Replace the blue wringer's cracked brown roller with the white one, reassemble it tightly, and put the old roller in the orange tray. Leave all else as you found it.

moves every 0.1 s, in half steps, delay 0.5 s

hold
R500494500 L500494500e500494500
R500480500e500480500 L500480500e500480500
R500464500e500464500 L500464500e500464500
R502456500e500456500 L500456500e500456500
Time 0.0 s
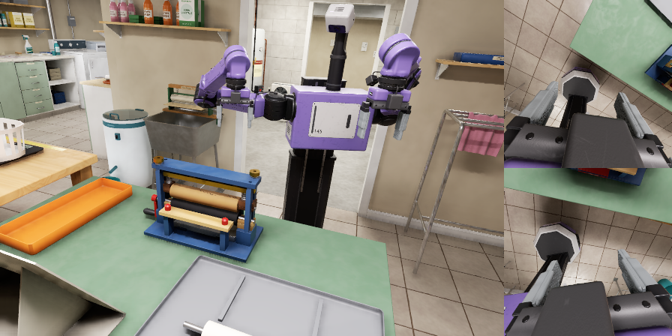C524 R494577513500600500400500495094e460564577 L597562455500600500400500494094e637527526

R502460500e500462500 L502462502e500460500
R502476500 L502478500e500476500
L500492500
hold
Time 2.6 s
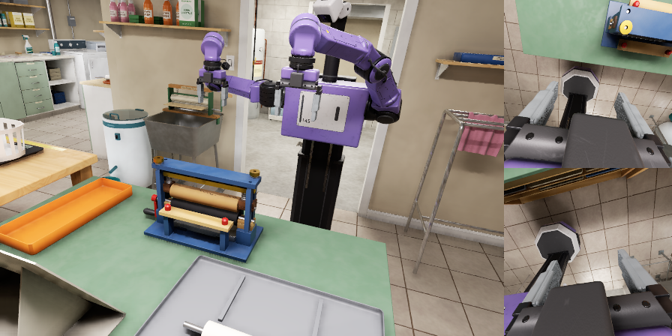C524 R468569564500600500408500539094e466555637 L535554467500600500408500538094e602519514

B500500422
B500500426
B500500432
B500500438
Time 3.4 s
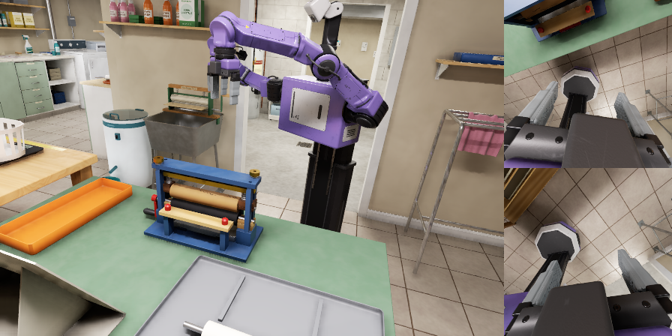C524 R468568626500600500436500577094e500555691 L483554508500600500436500576094e564519519

B500500477
R501500496 B500500486
L503500496
R499500496 B507500499
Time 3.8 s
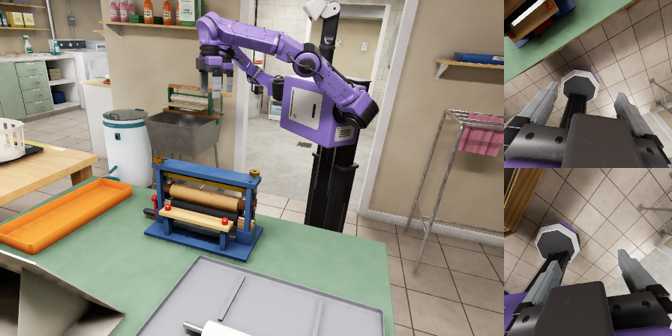C524 R475569646500600500450500586094e517555705 L470554528500600500449500586094e551519525

B518500500
B531500500
B542500500
B552500500
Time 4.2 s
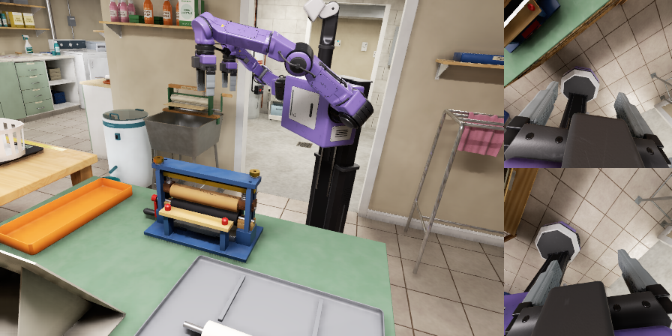C524 R479569654500600500456500590094e525555710 L465554537500600500456500590094e546519528

B559500500
B564500500
B566500500
B567500500
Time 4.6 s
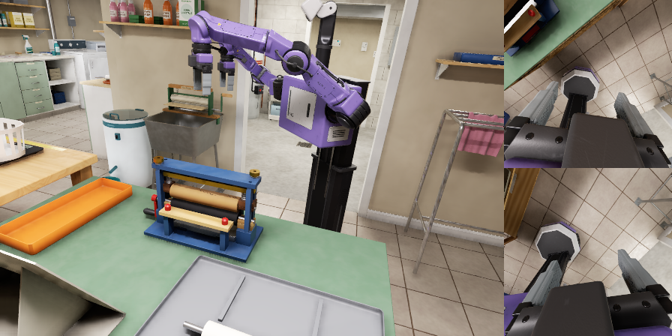C524 R476568653500600500456500590094e519555708 L463553535499600500456500590094e541518525

B565500500
B561500500
B554500499
B545500499
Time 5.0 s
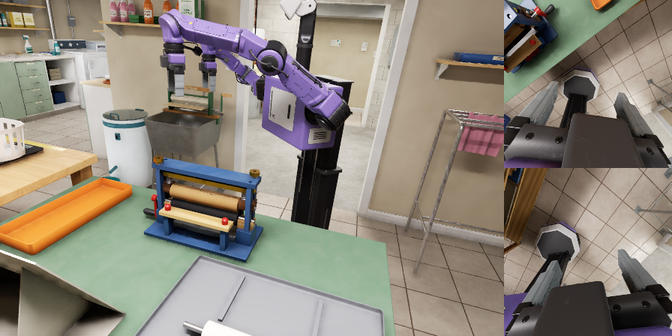C524 R451569641500600500456500590094e497555697 L438554523500600500456500590094e519518514

B534500500
B522500500
B510500500
B502500505
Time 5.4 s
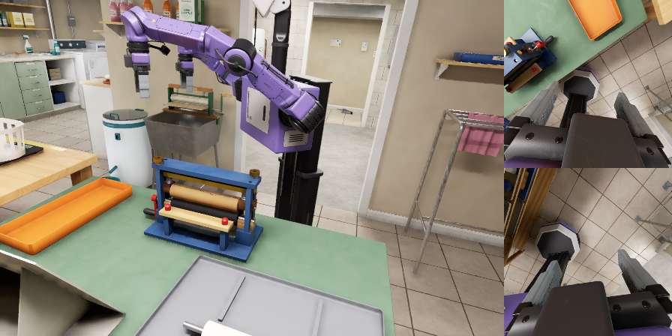C524 R426569629500600500456500590094e473555685 L413554511500600500456500590094e495518502

B500500516
B500500529
L499502494 B500500541
R497500491 L497504491 B500500552
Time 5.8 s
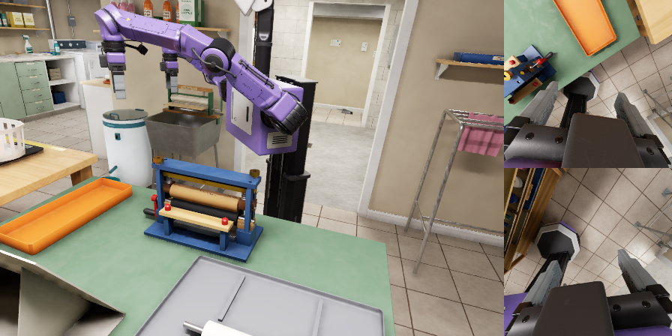C524 R413569622501600500457500590094e460555678 L399554504500600500456500590094e481518495

L501500494 B500500561
R502498498 B500500568
L504498499 B500500574
R500500498 B500500578
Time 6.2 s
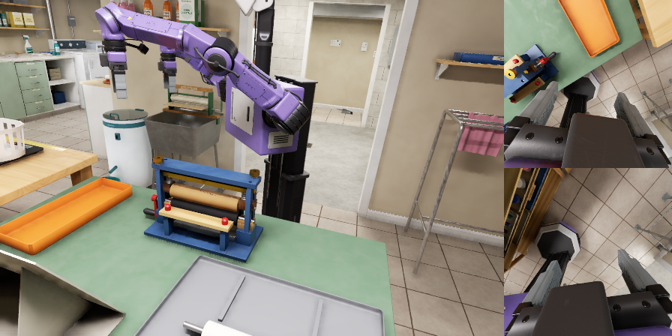C524 R411568618500600500453500588094e455555675 L402553500500600500452500588094e483518493

B500500580
B500500580
B500500578
B500500574
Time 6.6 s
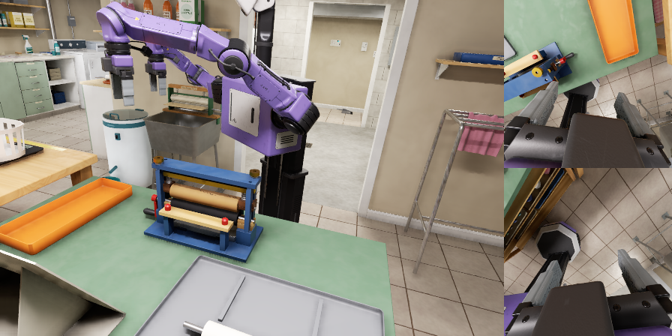C524 R403569596500600500439500579094e436555661 L415554479500600500438500579094e496518487

B500500568
B500500560
B501500551
R500498502 L498500502 B501500540
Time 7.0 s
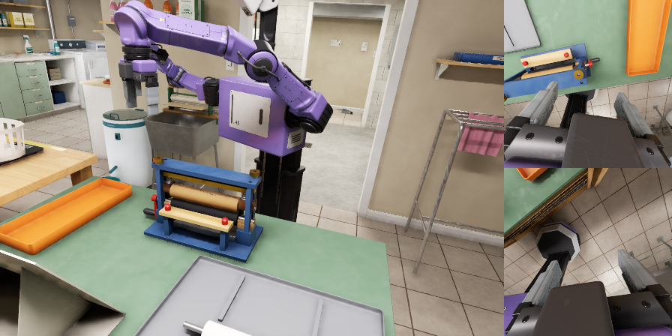C524 R398569567500600500422500563094e416555637 L437554455500600500422500562094e514518481

L498500502 B500500529
R497500504 B500500516
R499500506 L497498504
hold
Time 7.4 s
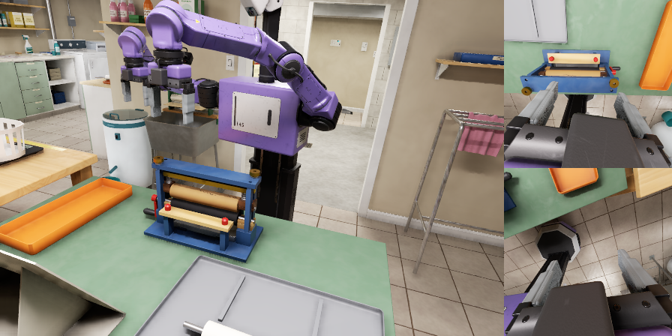C524 R400569541500600500411500546094e403555614 L461554439500600500411500545094e531518481

L498500502
R500500500
hold
hold
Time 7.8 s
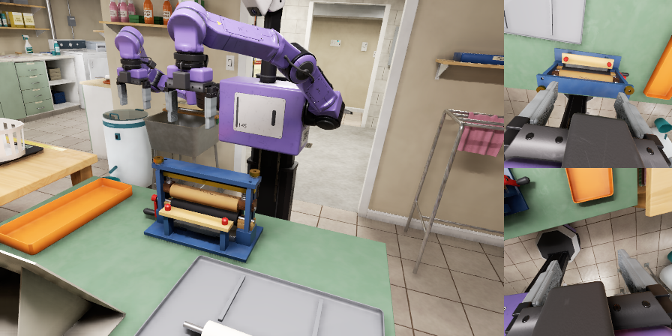C524 R403568529500600500407500538094e399555602 L472554433500600500407500537094e538518481

hold
hold
R511516481500502500460 L519486505500528500460
R524530459500502500460 L541476510500560500460
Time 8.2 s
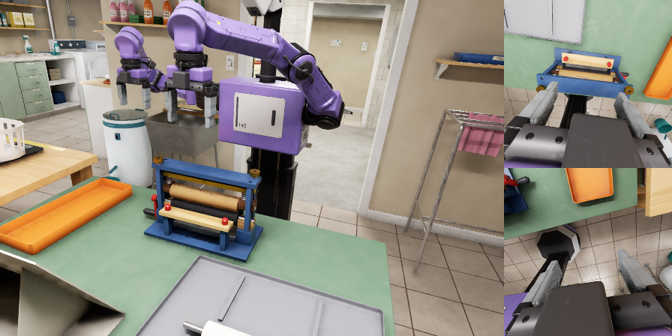C524 R402569530500600500407500538094e399555602 L471554433500600500407500537094e538518481

R541534429500504500467 L564476516500596500460
R555528407500506500500 L576488518500616500488
R563522392500508500500e466508381 L578500520500628500500e609466478
R566516389500508500500e474496377 L572508517502632500500e604488467
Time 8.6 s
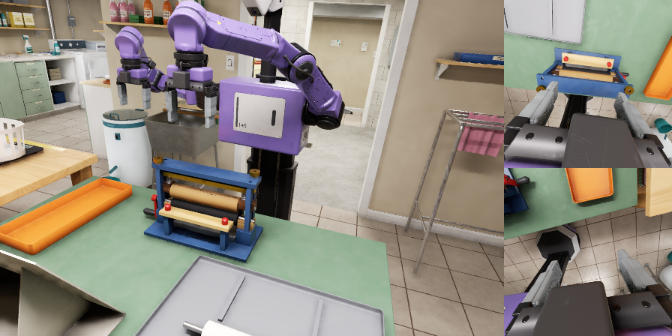C524 R402569530500600500407500538091e399555602 L471554433500600500407500538094e538518481

R564510388498510502500e486484379 L566514516502634498500e595506460
R564508388498510500500e496480380 L562520516500634498500e587518459
R564506388498510500500e506478380 L558524517500634498500e582530456
R564504388498510500500 L556528517500634498500e576542455
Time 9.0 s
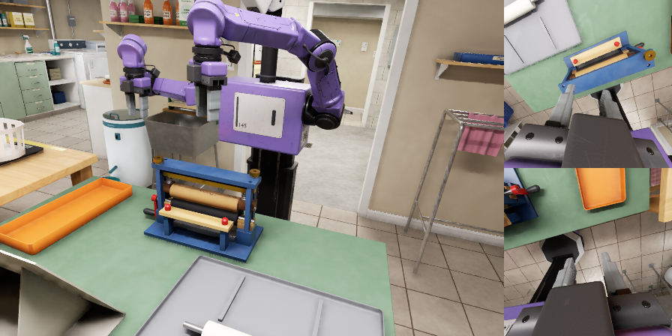C524 R410575516500600501409500541043e394558591 L483550436500600499446500584043e551509481

R564504388498510500500 L552532514500634498500e569550456
R564502386498510500500 L551540512500632500500e565558457
R564502388498508500500 L547546511502632500500e559566458
R561500394498508500500 L545554513502632498500e553572460
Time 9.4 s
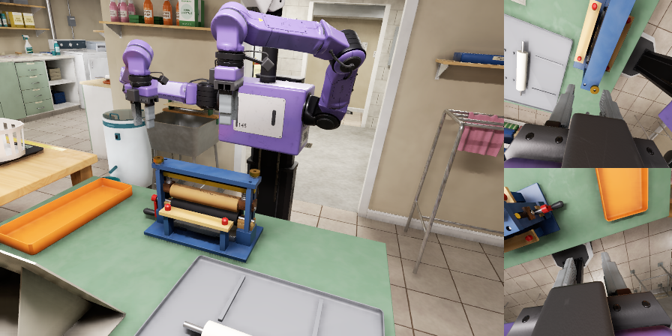C524 R422577496500600501411500546043e391556568 L495553440500600500529500596043e569509474

R552500411 L539564510500632498500e545580460
R539500433496504499500 L531572509500626500500e538586463
R522500463 L521570507500606500500
L511560506500580500500
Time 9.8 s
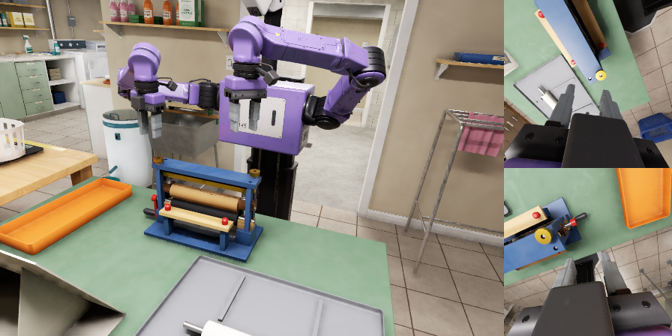C524 R433578475500600501414499552043e395553546 L505559442500600499591501541043e583517466

R500498498498500500500 L504538503500546500500
hold
hold
hold
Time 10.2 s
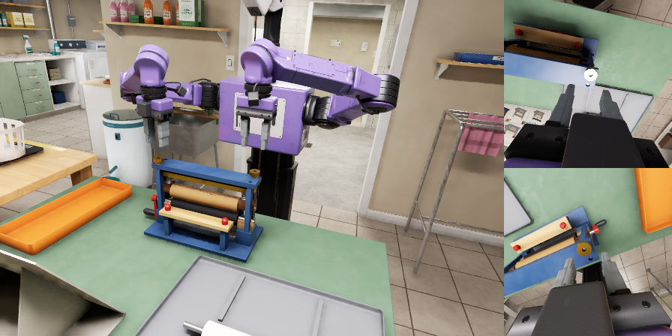C524 R442578459500600501416499554043e404552529 L512572444500600500592500460043e592532459

R498518500 L500518502
R498538500 L500536502500500498500
R498552500 L502550502
R498550500 L500550500
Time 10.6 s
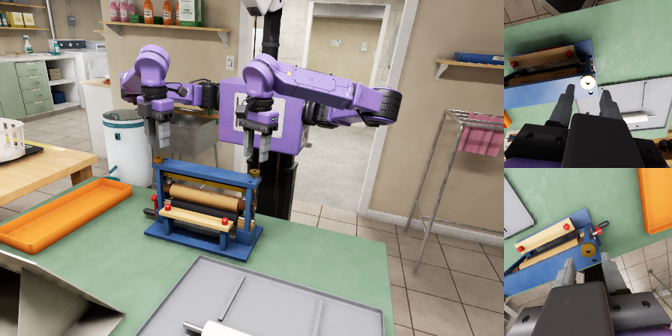C524 R442578458500600500416500554043e405552527 L513578444500600500577500436043e594540456

R500540500 L500542500
R500530500 L502532500
R500518500e500518500 L502520502e503518496
R500512502 L500512500
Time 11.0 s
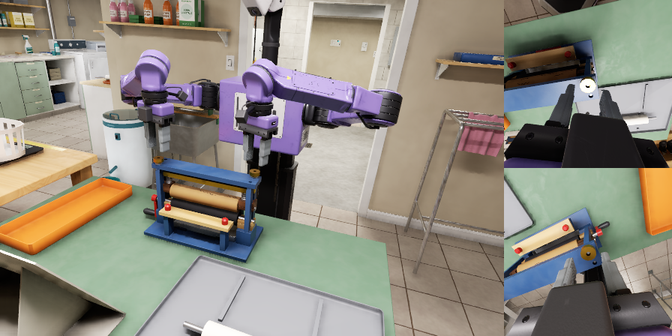C524 R442582458500600500416500554043e404554527 L513582444500600500577500436043e594542456

hold
hold
hold
R500500500500500500475 L502500502500500500475
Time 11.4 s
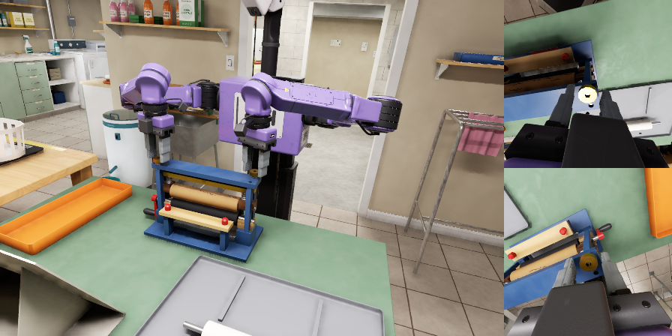C524 R442589458500600500416500554043e403558528 L513589444500600500577500436043e595545455

hold
hold
R500500500
hold
hold
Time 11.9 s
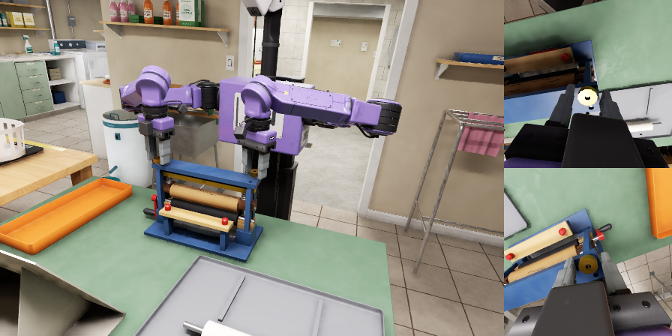C524 R442591458500600500416500554043e403560528 L513590444500600500577500436043e595547454

R500500500500454500500 L500500500500460500500
R500500500500410500500 L500500500500418500500
R500500500500378500500e503512496 L500500500500390500500e502464510
R500500500500374500500 L500500500500384500500
R500500500500372500500e500498500 L500500500500386500500e502468510
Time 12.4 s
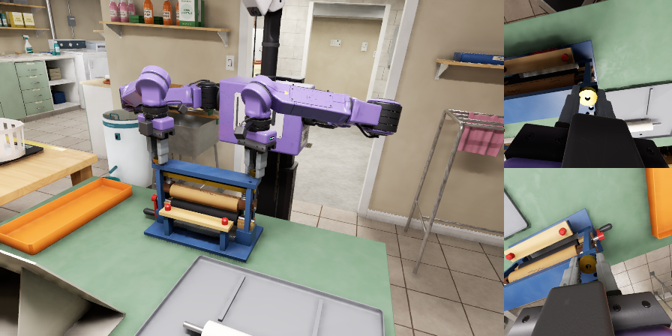C524 R442591458500600500416500554028e403560528 L513591444500600500577500436027e595547454

R500500500500372502500 L500500500500386500500
R500500500500372502500e498496502 L500500500500386500500
R500500500500372502500e500500500 L500500500500386500500
R498500500500374500500e500496500 L500498500500386500500e498466514
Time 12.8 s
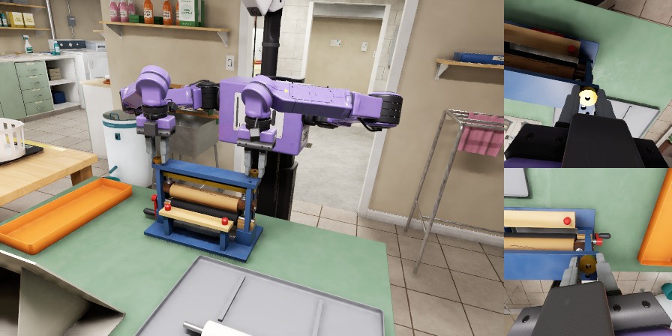C524 R442591458500600500400500502028e404562528 L513590444500600500598500481027e595543455

R498500500500374500500e500498498 L500498500500386500500
R498500500500374500500e500502500 L500498500500386500500
R498498500500372500500e498498502 L500498500500386500500
R498498500500372500500 L500498500500386500500
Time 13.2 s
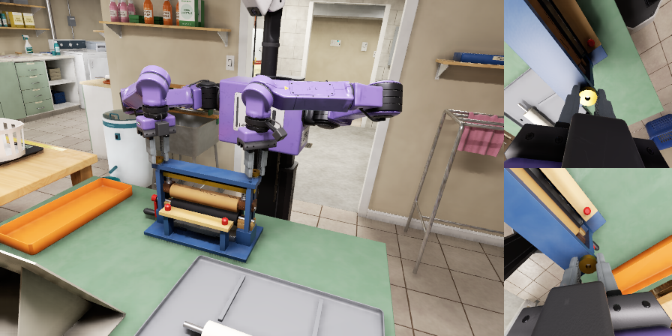C524 R442590458500600500431500428028e404563527 L513590444500600500585500552027e596536458

R498498498500372502500e500502500 L500498500500386500500
R498498498500374502500e500500500 L500498500500386500500
R498498498500374500500e497496504 L500498500500386500500
R498498498500374500500e498494502 L500498500500386500500
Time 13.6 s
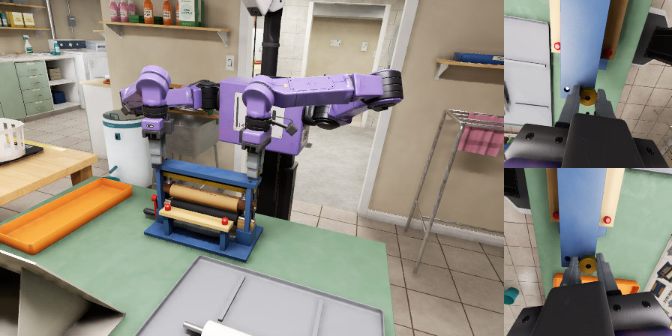C524 R442590458500600500494500400028e404563528 L513590444500600500537500593027e595530460

R498498498500372500500e500498500 L500498500500386500500
R500498500498372500500e497500504 L500498500500386500500
R500498500498372500500 L500498500500386500500
R500498500500372500500e500502500 L500498500500386500500e473460534
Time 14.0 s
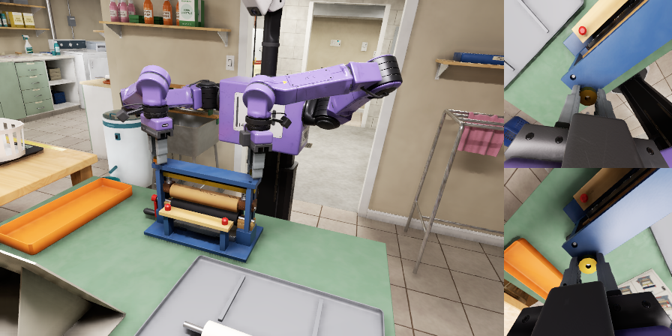C524 R442590458500600500576500435028e404563527 L513590444499600500457500590027e593522465

R500498500500372500500e500500500 L500498498500386500500
R500498500500374500500 L500498498500386500500
R500498500500388500500 L500498498500400500500
R500498500500462500500 L500498498500472500500e492492511
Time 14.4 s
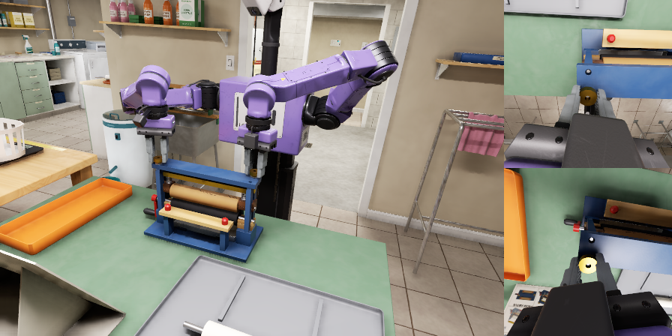C524 R442590458500600500599500511027e404563527 L513590444500600500408500538027e590514470

R500498500500548500512 L500498498500552500512
R500500500500608500500e493468509 L500498498500608500500e535540459
R500500500500626500500 L500498500500626500500
R500500500500626500500 L500500500500628500500e531548456
